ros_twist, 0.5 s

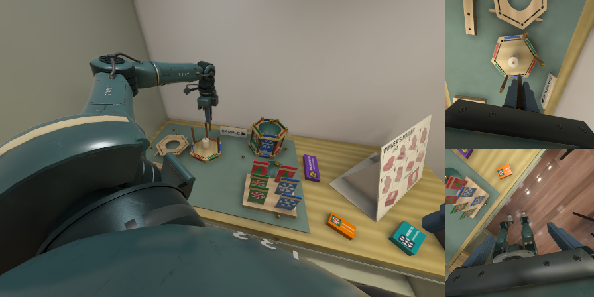R 330 -126 398, 0 0 -100, 0 -100 0, 110. L 441 555 206, 0 0 -100, 86 51 0, 10. Base. Head 48 44. Camera 84 61 593, 48 54 -69, 74 -67 0

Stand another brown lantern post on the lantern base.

right_twist: {linear: {x: 0.000, y: 0.000, z: 0.000}, angular: {x: 0.00, y: 0.00, z: 0.00}}
right_gripper: {position: 0.110}
left_twist: {linear: {x: 0.077, y: -0.022, z: -0.143}, angular: {x: -0.02, y: 0.00, z: -0.01}}
left_gripper: {position: 0.000}
cmd_vel: {linear: {x: 0.000, y: 0.000}, angular: {z: 0.000}}
head: {pan: 0.00, tilt: 0.00}
